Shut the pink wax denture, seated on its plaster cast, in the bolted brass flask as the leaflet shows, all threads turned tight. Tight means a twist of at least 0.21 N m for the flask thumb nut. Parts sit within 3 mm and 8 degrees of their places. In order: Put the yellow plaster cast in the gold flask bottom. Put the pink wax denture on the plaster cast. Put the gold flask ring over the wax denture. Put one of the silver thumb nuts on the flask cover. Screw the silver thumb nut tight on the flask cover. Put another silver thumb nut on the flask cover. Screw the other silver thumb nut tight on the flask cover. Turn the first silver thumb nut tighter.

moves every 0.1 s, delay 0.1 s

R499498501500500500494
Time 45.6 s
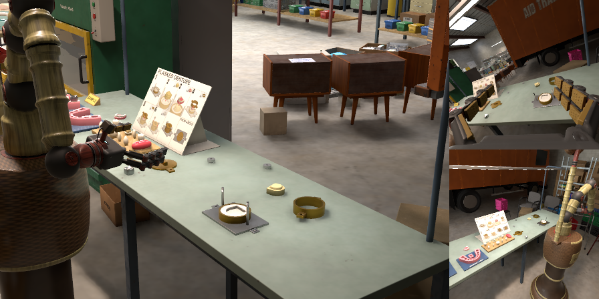C520 R445641662564507576570534438132e376550662

R503500505494499499500
R510502512485498497484
R518503521475496494500
R524505529467494492474
R528506532462492490500
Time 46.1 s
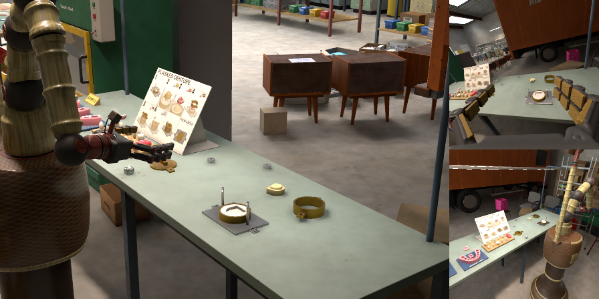C520 R452643669562525575575509435125e378542672

R529506531461490489471
R528506529461489489500
R527506529462488490479
R527506529463487489500
R529505531463485488491
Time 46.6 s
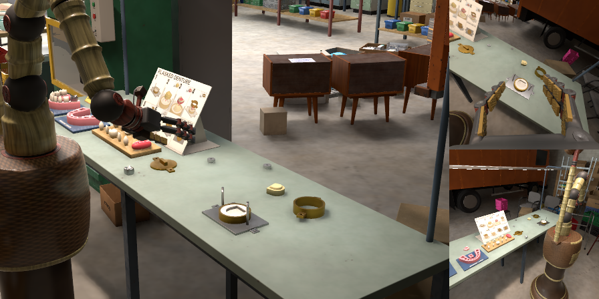C520 R467647684557558559582457462088e379531695

R530505532464482487500
R532506534466480487493
R533507536469477486500
R536507538471474486500
R537507540474472486500
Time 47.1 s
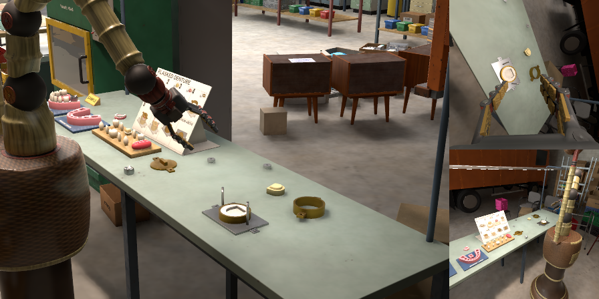C520 R484651702555573541570433524078e381528710

R539507541477470486500
R538507542479469486500
R538507542481469487500
R537507541482470489500
R535507540482470491500
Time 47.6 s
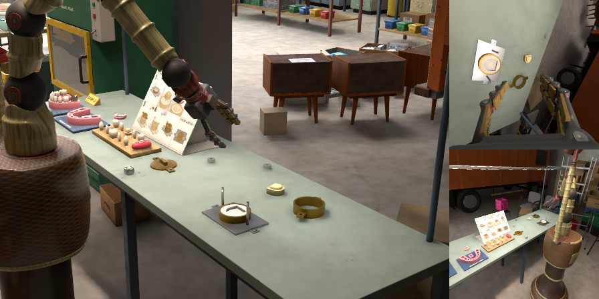C520 R503655722549576541529441575078e393534716

R534506538482470493500
R533506537481471496500
R532506536481472498500
R531506535481473500500
R530506533481474502500
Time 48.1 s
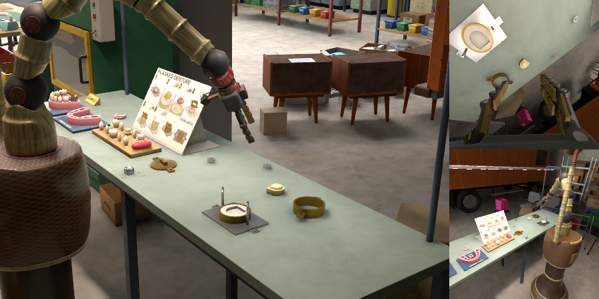C520 R520659741534587536482469593078e410541725

R529505531481474503500
R528505530481474504500
R527505530482474506500
R527505530483473507500
R527505530483473508500
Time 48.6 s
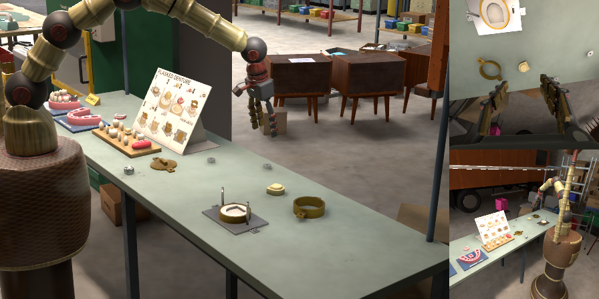C520 R535662757513598517442494581078e429556738

R524505528485475508500
R521504525488479507500
R513502516492486505500
hold
R498497500
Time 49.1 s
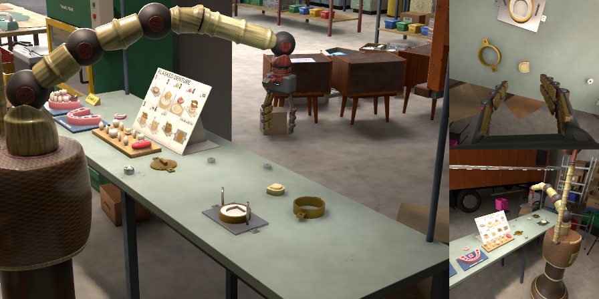C520 R545665767499600499420500560078e442576749

hold
hold
hold
hold
R498499502
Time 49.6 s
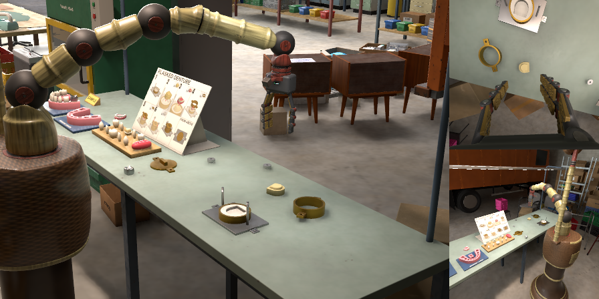C520 R544665767500600500420500560078e442576748

R497498502
hold
hold
hold
hold
R498499500
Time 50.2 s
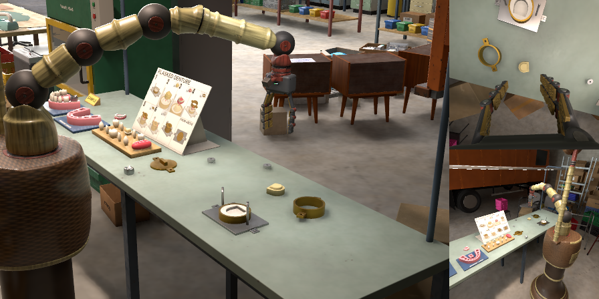C520 R544665767500600500420500560078e442576749

R498503500e505514502
R498510500e505521502
R497517501e505527503
R498522501e505531502
R498520501e505530502
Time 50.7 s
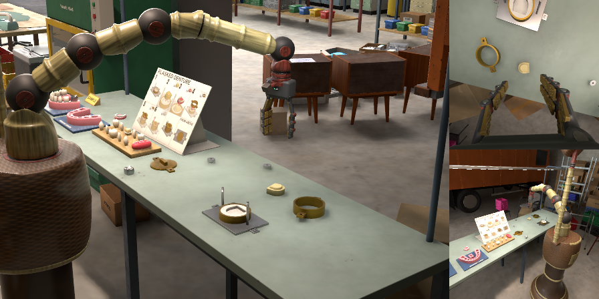C520 R544672767500600500420500560078e442581749

R498519500e505529502
R498514500e504527502
R498514500e504527502
R498514500e505527502
R498515500e505527502
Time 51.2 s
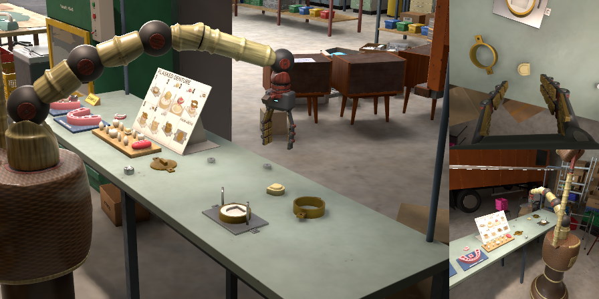C520 R544681767500600500420500560077e442590749

R498514500e504527502
R498515501e505528502
R498515501e504528502
R498516501e505528502
R498515500e505527502
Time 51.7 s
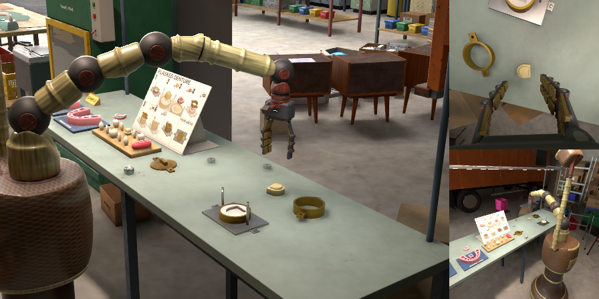C520 R544689767500600500420500560078e442597749

R498514500e505526502
R498513500e504526501
R498516500e505528502
R498516500e504528502
R498517500e504528502
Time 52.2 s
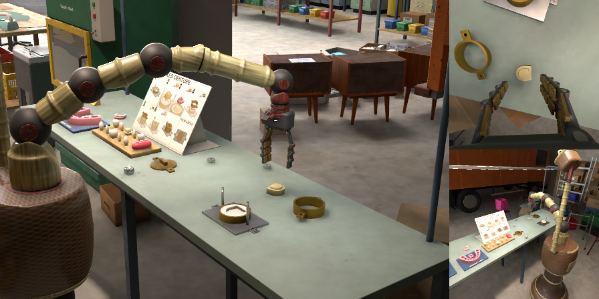C520 R544698767500600500420500560078e442608749

R498516501e504528502
R498517501e504529502
R498516501e505528502
R498516500e505527502
R498515500e505526502
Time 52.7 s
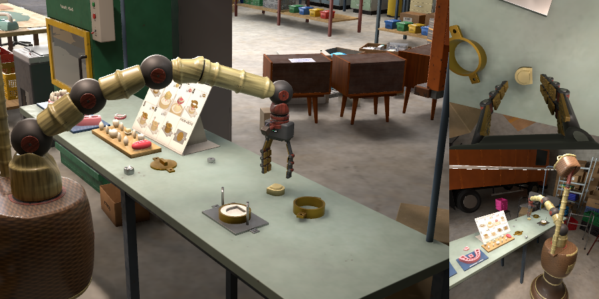C520 R544707767500600500420500560078e442617749

R499513500e504525501
R498509500e503524501
Re504519502
R498499500
hold
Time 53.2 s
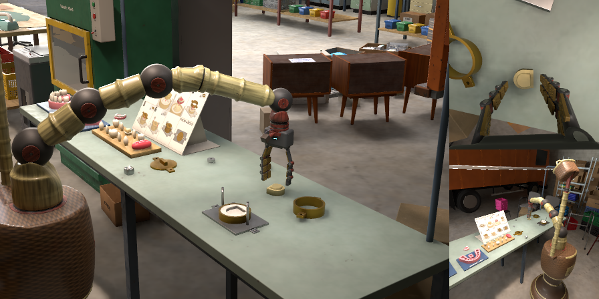C520 R544712767500600500420500560078e442622749

hold
hold
hold
R498504500
R497510499500499500500
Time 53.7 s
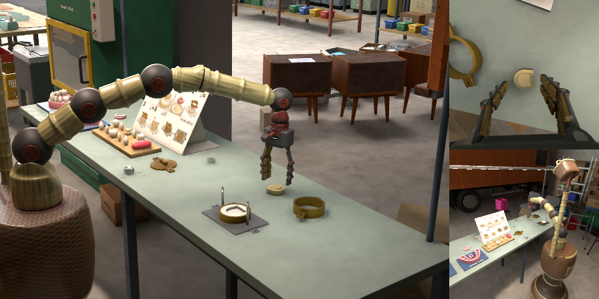C520 R544712767500600500420500560078e442623749

R497514499500499500497
R498512499500499499469
R498507500
R498503500
R498501500
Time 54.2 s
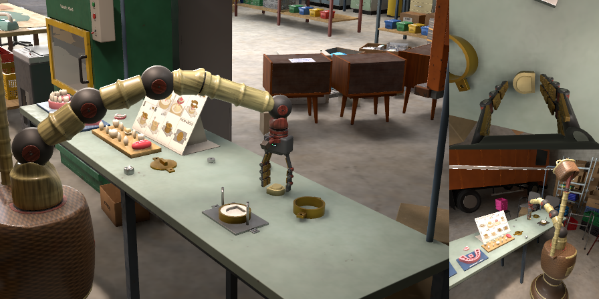C520 R544718766500600500419500559076e443624749

R498501500
hold
hold
hold
hold
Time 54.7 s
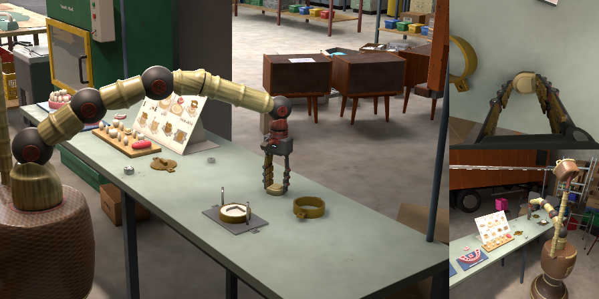C520 R544719766500600500419500559053e443624749

hold
R497497499
hold
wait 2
R499486501
R498473501
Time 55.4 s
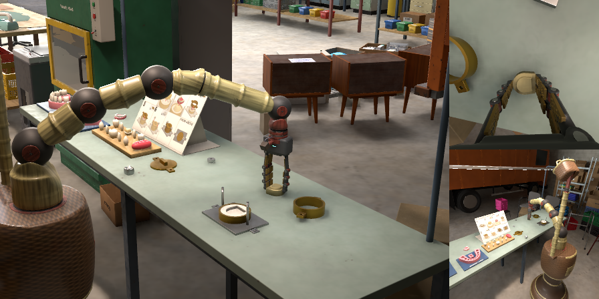C520 R544718766500600500419500559053e442623748

R499458500
R497452499500501500500
R495450494500506500500
R489453488500513500500
R480465475500526500500
